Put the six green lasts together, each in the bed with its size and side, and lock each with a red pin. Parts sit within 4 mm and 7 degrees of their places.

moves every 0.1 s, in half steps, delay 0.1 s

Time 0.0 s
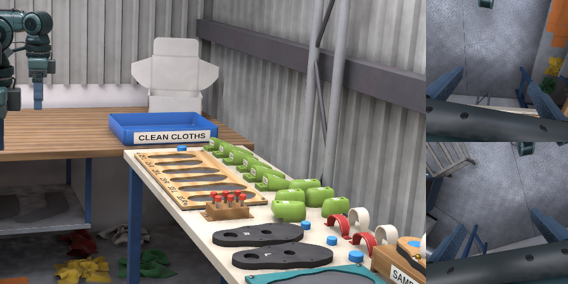C514 R412580547500600500480500598110e345543518 L390590718500600500480500598110e319539741

hold
B502501500
B506503501
B513506503
B519509505
B525513506
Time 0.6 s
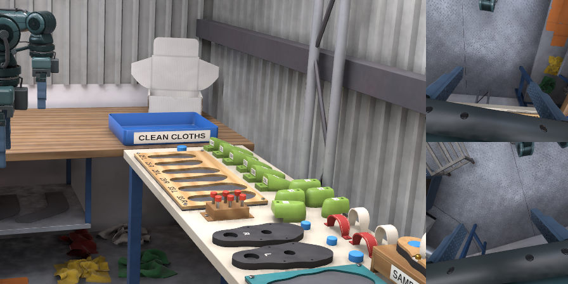C514 R416580550500600500479500598110e348544520 L393590721500600500479500598110e321539743

B531516507
B537518508
B542520509
B546523510
B550525511
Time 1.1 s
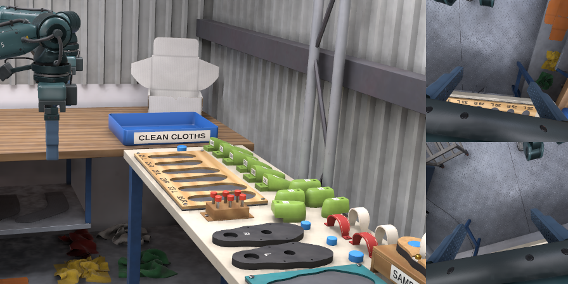C514 R435580567500600500476500597110e367544534 L407590737500600500476500597110e333539755

B554527512
B556528512
B560530513
B560530513
B562531514
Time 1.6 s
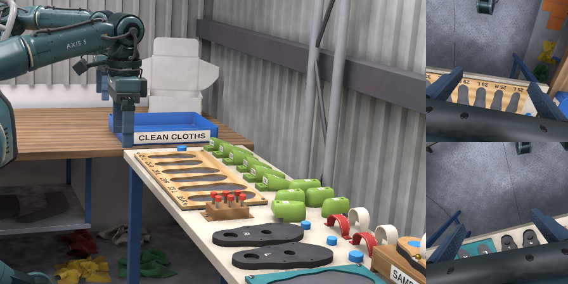C514 R465580596500600500471500596110e398543559 L429590764500600500471500596110e354539778

B563532514
B563532514
B562531514
B561530513
B559529513
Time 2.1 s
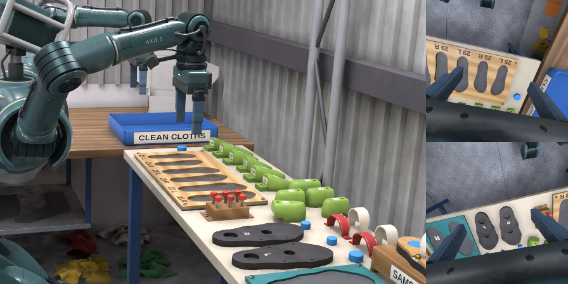C514 R497580629500600500466500594110e432543589 L452590795499600500466500594110e376539805

B557529513
B554527512
B550525511
B546523510
B542521509
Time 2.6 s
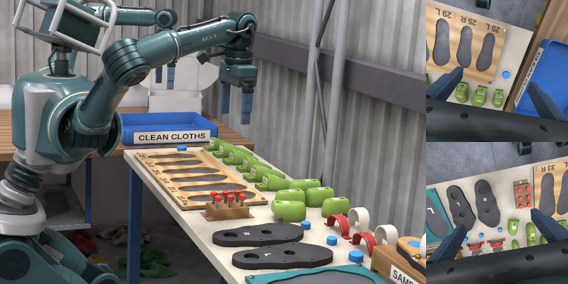C514 R523580660500600500462500592110e460543616 L470590823499600500462500592110e394539830

B536518508
B531515507
B525512506
B519509504
B513506503
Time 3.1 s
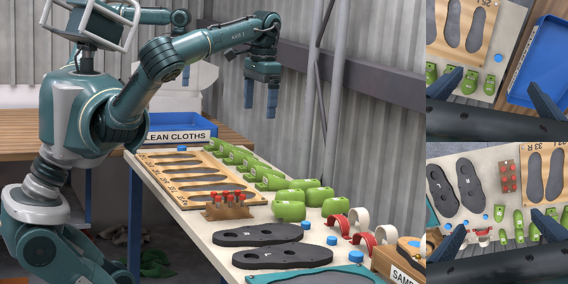C514 R538580678500600499459500591110e478543634 L480590840499600500459500591110e405539846

B507504502
hold
hold
hold
hold
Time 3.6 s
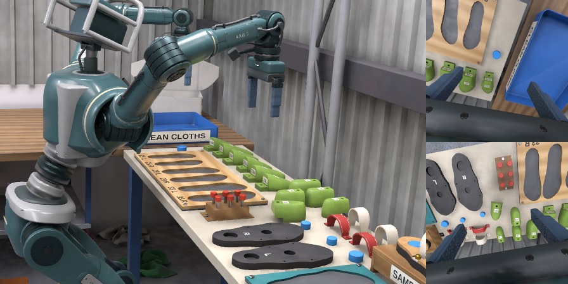C514 R539580681500600500459500591110e481543638 L481590842500600500459500591110e407539850

hold
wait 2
Le500490492
Le498482481
L500500500500500500460e497478477
R495510493 L493504505500500500460e491494494
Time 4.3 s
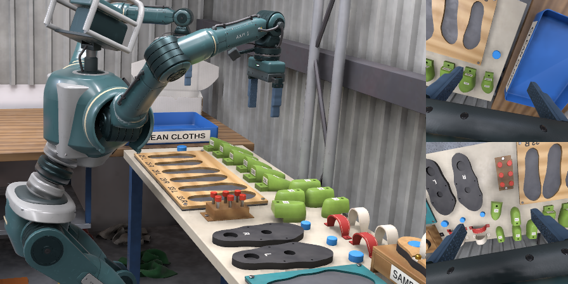C514 R540580681500600500459500591110e481543638 L481590843499600500459500591110e407537848

R491524484 L481510512500500500460e480506506
R480548469 L460524524e458514515
R472570453 L439534535
R467584445e471570438 L422540544
R466588443e464574443 L415544550
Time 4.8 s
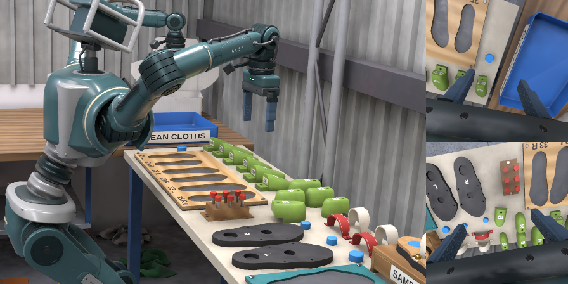C514 R536590674500600500459500591110e478553629 L473595848500600500459500591069e398540850

R467582447e464576451 L419544549
R470580452e453546465 L424544544
R471574454e439506480 L429540541
R473564457500502500500 L431536540502498500500
R475560457 L436534537e445576508
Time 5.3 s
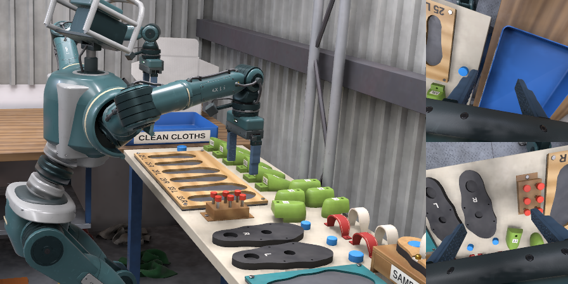C514 R527613661500600500459500591110e465567618 L452607861500600499459501591065e377559858

R481550467 L441532536e450534486
R487536476 L438532537e447502470
R490526481 L434534538e448484459
R494514490 L427540543e447480453
R497504497 L427544543500498502500e454490459
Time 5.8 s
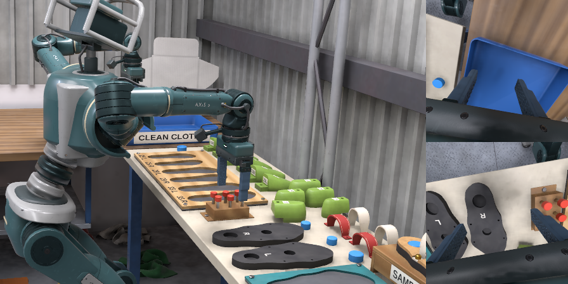C514 R521625652500600500459500591110e455565617 L435617871500600500459500591065e362568854

L475542527e489510495
L539534509500498500500e530532538
L584524490
L599512480
L591506478
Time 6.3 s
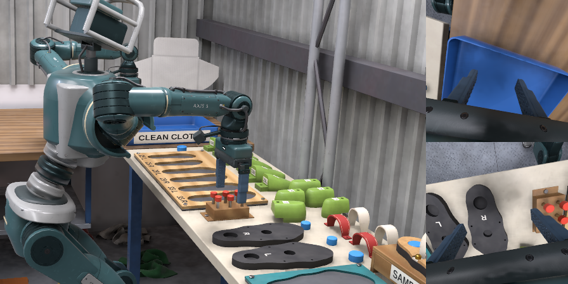C514 R521625652500600500459500591110e454565617 L436626876500600500458500591065e363573857

L578506481500498500500e600648556
L571506483e603618534
L585504478500498500500e608570523
L598504475e607528516
L602506474e598504510
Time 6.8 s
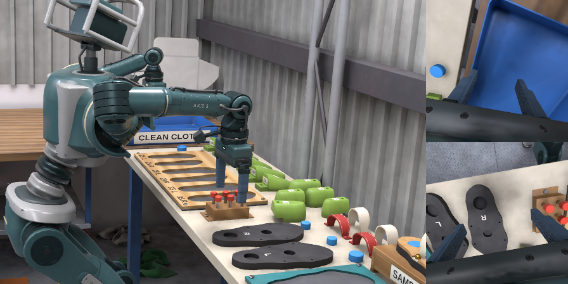C514 R521625652500600500459500591110e454565617 L459628870500600500456500590065e391604870

L602506474500500498500e596496503
L605506473e593486499
L605506473500498498500e590472494
L604508475e585466489
L602510476e584466482
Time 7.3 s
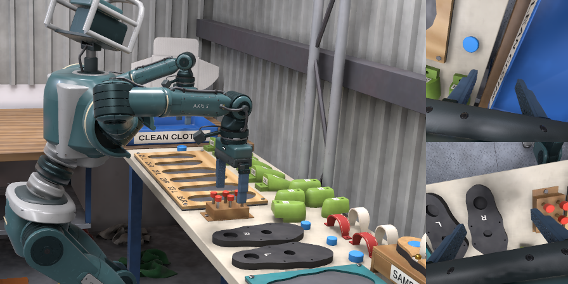C514 R521625652500600500459500591110e454565617 L488629862499600500456499590065e418601869

L597520479e579474477
L589530479498498498500e576492472
L565528484e552502477
L539522490e532506485
L517512498
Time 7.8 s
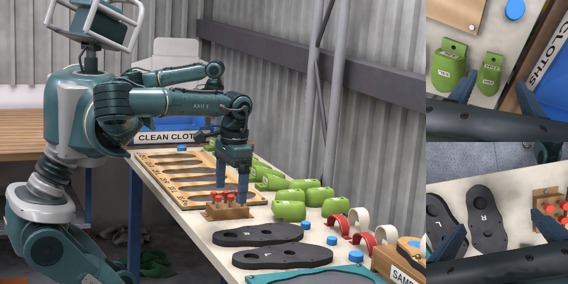C514 R521626652500600500459500591110e454565617 L512635855499600500455499589065e439596862

hold
L500502500
hold
L500504500
L502520498500502500500
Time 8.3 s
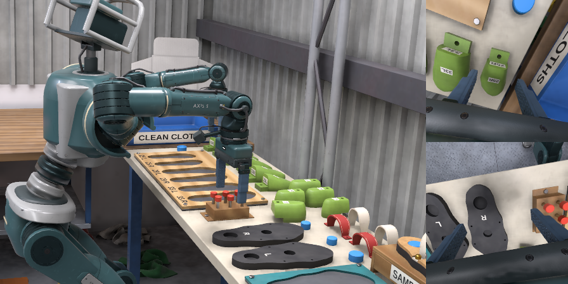C514 R521625652500600500459500591110e454565617 L514636855500600500455500589065e441597861

L503538497500506500500
L503548497
L500546500
L500534500
L500520500
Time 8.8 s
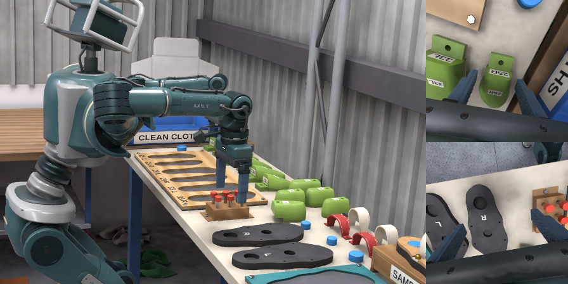C514 R521625652500600500459500591110e454565617 L515647854500600500457500590065e440601861

L500508500
hold
L500500500500500500460
L500500500500500500460
L500500500500500500460
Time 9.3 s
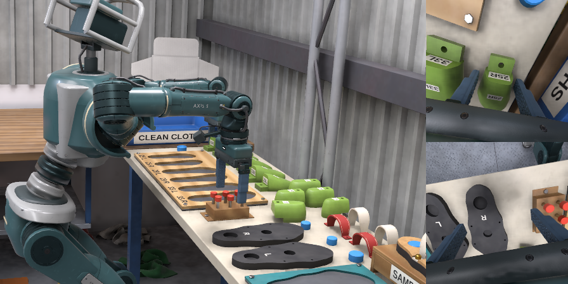C514 R521625652500600500459500591110e454565617 L515649854500600500457500590055e440602861

L500500500500500500460
L500498500500500500490
L500486500500500500490
L500470500500500500490
L499440496
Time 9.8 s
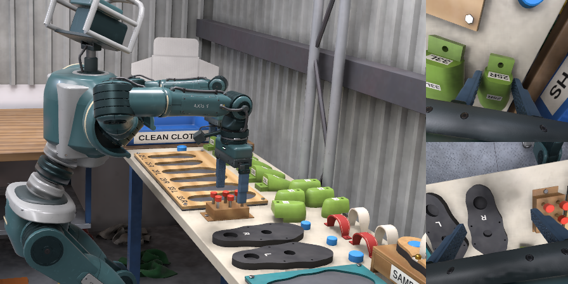C514 R521625652500600500459500591110e454565617 L515647854500600500457500590051e440602861

L493418486
L480434454500502500500
L464464422500504500500e484490509
L458488406500504500500e481486510
L455498400500504500500e486486507
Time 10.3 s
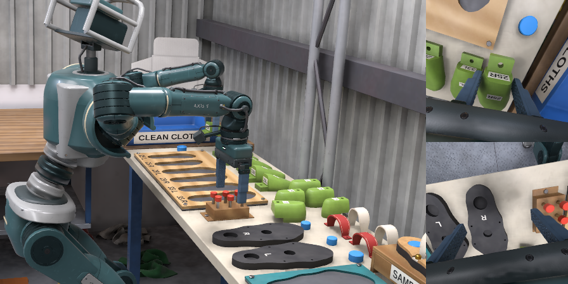C514 R521625652500600500459500591110e454565617 L509632842501600501459500591051e439597862

L453500399500504502500e498492502
L453502399498504502500e507496497
Re502500500 L456502398498504502500
L456500398498504500500e521484490
L454500397500504500500e525482487
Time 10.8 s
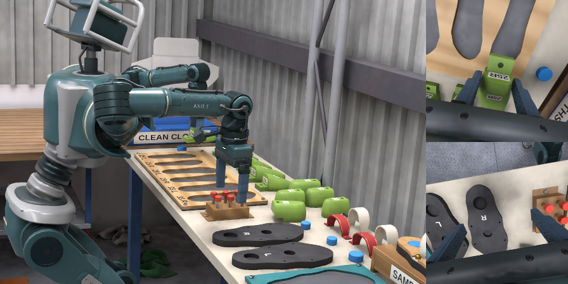C514 R521625652500600500459500591110e454565617 L496632815501600501462500593051e439594863

L455506400500504502500e535490481
L465526418498504502500
L473550438498504500500
L485552468
L496540491500502500500
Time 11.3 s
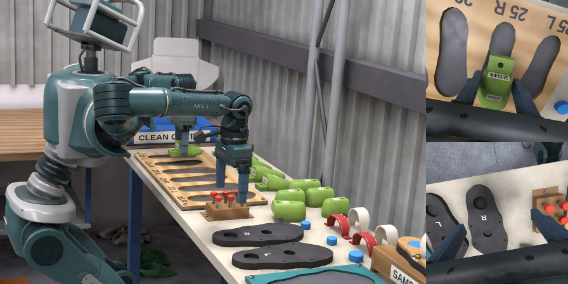C514 R521625652500600500459500591110e454565617 L485639793501600500466500594051e447594858

L500522500
hold
L500500500
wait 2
L502502500
L502508502502502500500
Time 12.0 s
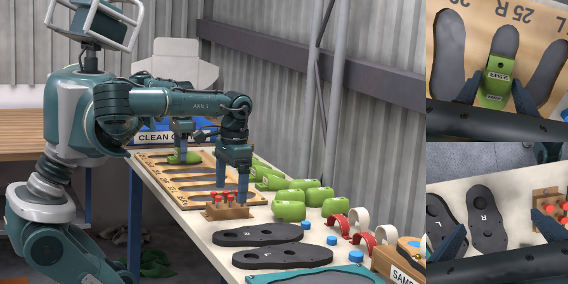C514 R521625652500600500459500591110e454565617 L485644793501600500466500594051e447597858

L502512502
L502512500
L502510500
L502508500
hold
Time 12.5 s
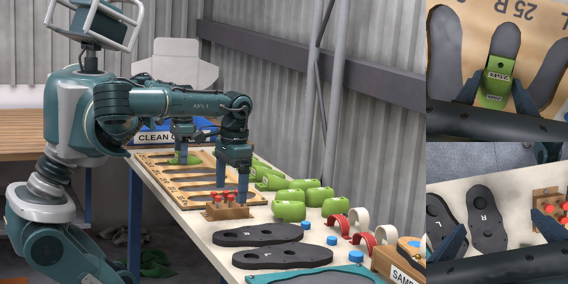C514 R521625652500600500459500591110e454565617 L486647793501600501467499595051e447599857

hold
L500502500500500500510
L500502500500500500509
hold
hold
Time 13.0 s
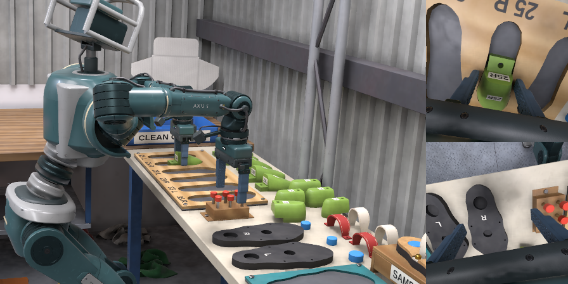C514 R521625652500600500459500591110e454565617 L486647793501600501467499595060e447599857

L500498500
L500486500
L502468502
L509446512
L523430526500500500517
L542450549
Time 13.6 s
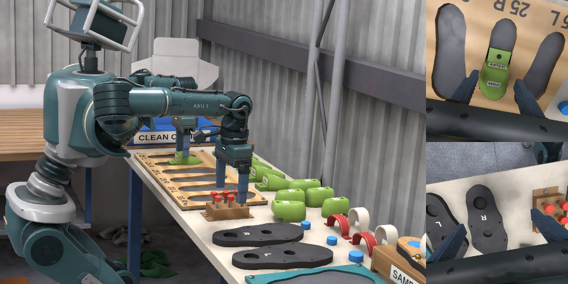C514 R521625652500600500459500591110e454565617 L488638795501600501467499595060e447596858

L562480572
L572496582498498500500
L572500582e498496502
L572500582e507492495
Re500496502 L574502582e515494489
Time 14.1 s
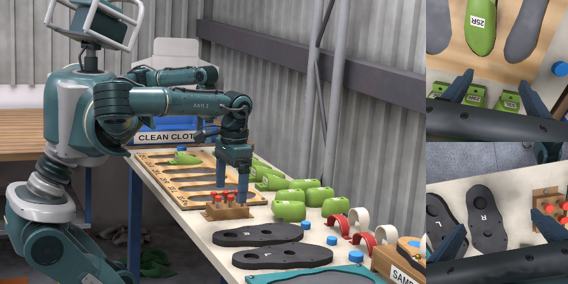C514 R521625652500600500459500591110e454565617 L505633815500600500466500594077e445593859

L572508580
L565512574
L549512554
L533512536
L517508516
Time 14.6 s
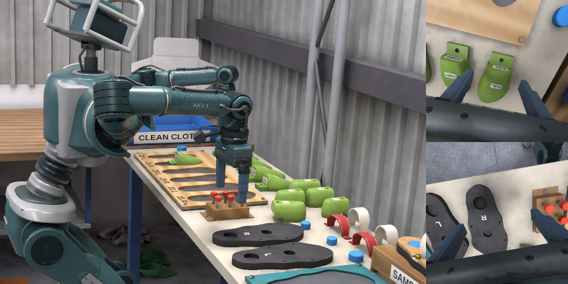C514 R521625652500600500459500591110e454564617 L522635833500600499466500594077e451592855

hold
hold
hold
L500522500
L502544500
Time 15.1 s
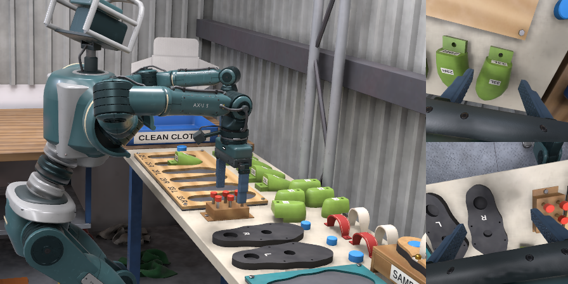C514 R521625652500600500459500591110e454564617 L524636834501600500467500594077e452592854

L500552500
L500546498
L500532500
L500518500
L500508500
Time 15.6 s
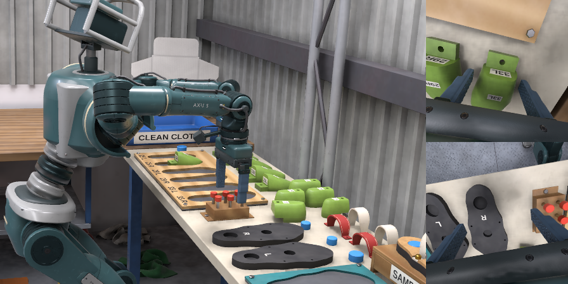C514 R521625652500600500459500591110e454564617 L524648834500600500467500594077e451598854

hold
L500500500500500500460
L500500500500500500460
L500500500500500500460
L500500500500500500460
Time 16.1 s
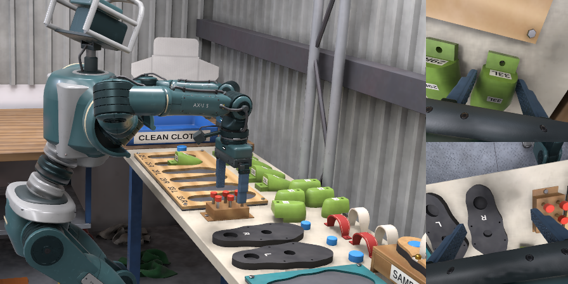C514 R521625652500600500459500591110e454564617 L524649834500600500467500594065e451599854

L500500500500500500490
L500500500500500500490
L500498500500500500490
L500486500
L500466500e502480500
L499438496e506462499
L498420483
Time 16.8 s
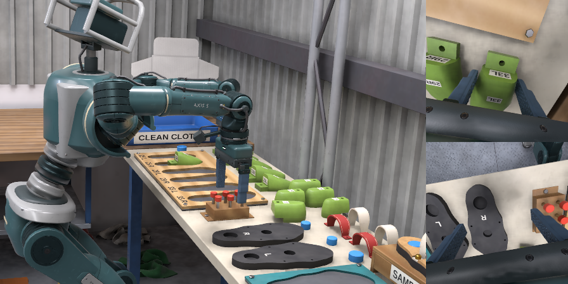C514 R521626652500600500459500591110e454564617 L524645834500600500467500594064e451597854

L497434450
L494466417
L491486397
L489494395
R500500500 L491500395
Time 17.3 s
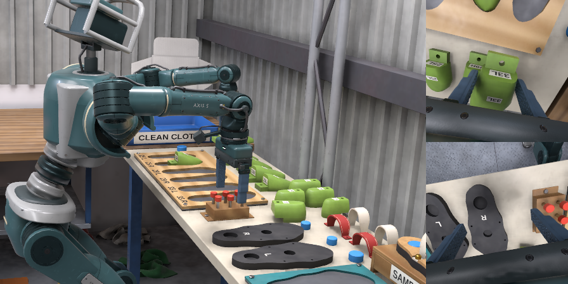C514 R521625652500600500459500591110e454564617 L522632818500600500467500594064e455591851

L491500393e537496463
L491500393e538496459
L491500395e536496457
L489500395
L489498395
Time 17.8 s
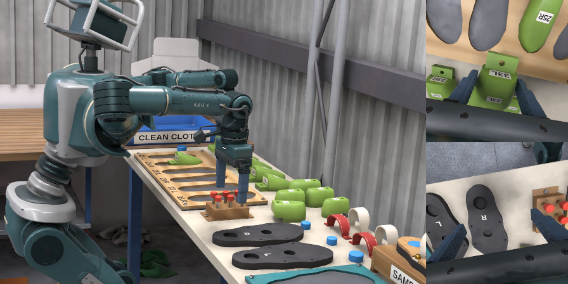C514 R521625652500600500459500591110e454564617 L519632789501600500466500594064e465590840

L491498395
L491498395
L491498395
L491498397e532488423
L491500395
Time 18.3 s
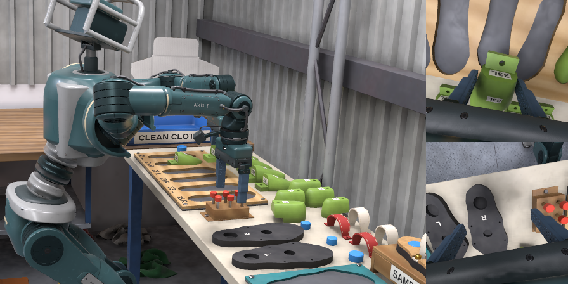C514 R521625652500600500459500591110e454564617 L515632759500600501466500594064e475590822

L493504398
L492526416
L493548439
L497548469
L500536490
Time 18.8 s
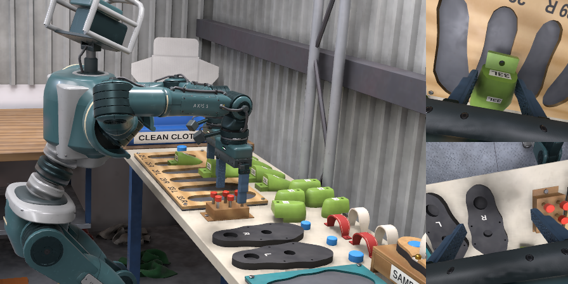C514 R521625652500600500459500591110e454565617 L512638735501600501466500594064e480591803

L500518500
L500506502
hold
hold
L502506502502502500500
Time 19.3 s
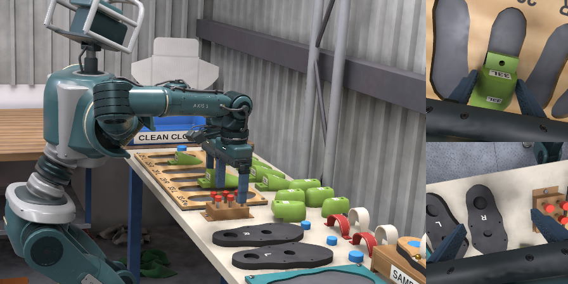C514 R521625652500600500459500591110e454565617 L512643734501600500467500594064e480594802

L502512502
L500514500502500498500
L500512500
L502510500500500500500
L504506501
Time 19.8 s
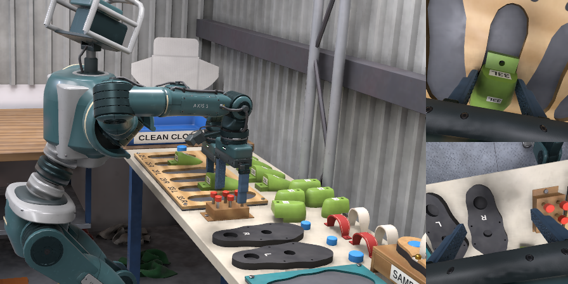C514 R521625652500600500459500591110e454565617 L512646734501600502467499594064e480595802

L502502500
hold
hold
L500502500500500500510
L500502500500500500509
hold
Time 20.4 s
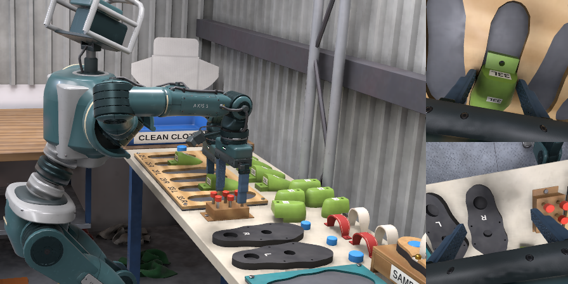C514 R521625652500600500459500591110e454565617 L513647734501600501467499594073e480596802

hold
L500492500
L500478500
L503456507
L510434521e497458514
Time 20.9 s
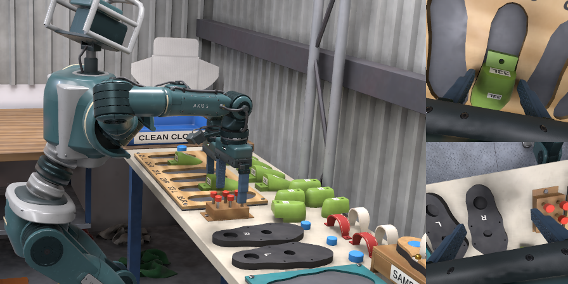C514 R521625652500600500459500591110e454565617 L513644734501600501467499594073e480595802

L522438546500500500492
L535466574
L543490592
L546498597
L544500596
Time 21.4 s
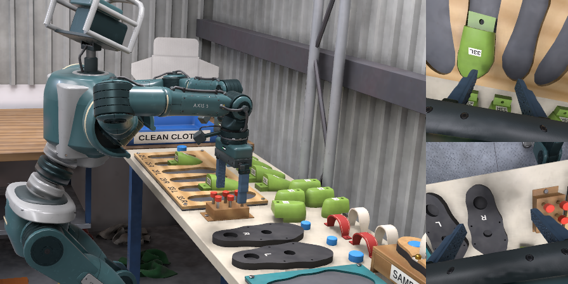C514 R521626652500600500459500591110e454564617 L522633752501600501467499594065e479589811

L544500596500498500500
L546502597
L545502599500500500500
L542504594
L541508589500500500500e492496517
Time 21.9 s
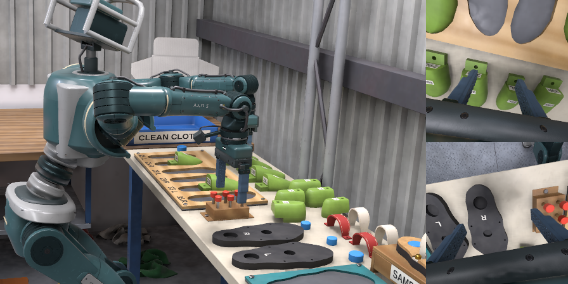C514 R521625652500600500459500591110e454564617 L535634779500600500467500594065e475590822

L535512572e496496507
L523510550
L513508525
L506502510
hold
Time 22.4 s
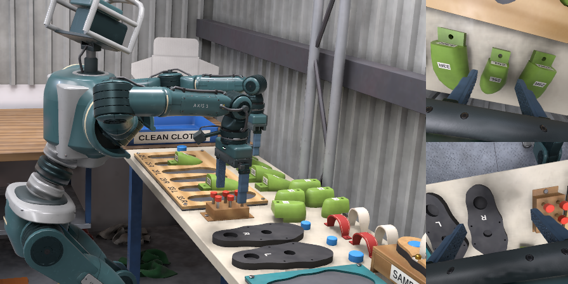C514 R521625652500600500459500591110e454565617 L542636793500600500467500594065e474590825

hold
hold
L498522498
L497544497
L498552500
L500546498498500500500
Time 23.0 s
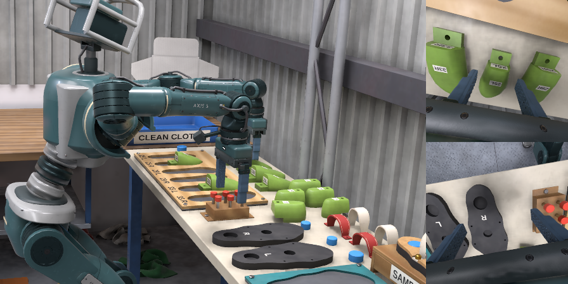C514 R521625652500600500459500591110e454565617 L542641793500600501467499594065e474592825

L500534498
L500520500
hold
hold
L500500500500500500460
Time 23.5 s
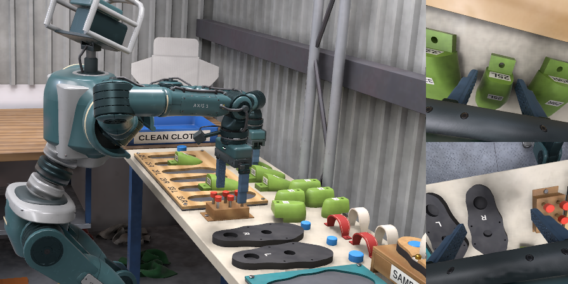C514 R521625652500600500459500591110e454565617 L542649793500600500467500594065e474597826

L500500500500500500460
L500500500500500500460
L500500500500500500460
L500498500500500500490
L500486500500500500490
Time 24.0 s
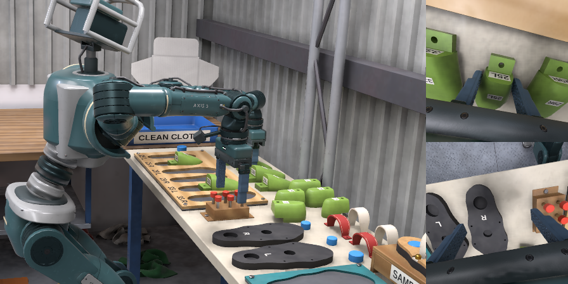C514 R521625652500600500459500591110e454565617 L542649793500600500467500594051e474597826

L498466500500500500490
L494438501
L485420505e495456511
L452436514e475466546
L419466524e451488579
